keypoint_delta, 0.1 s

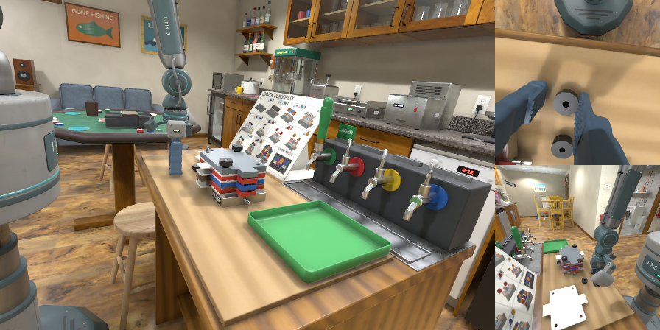R -196 271 756, 0 100 0, -32 0 95, 41. Camera 295, 3 30 95, 99 -10 0

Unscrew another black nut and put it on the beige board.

R499495504
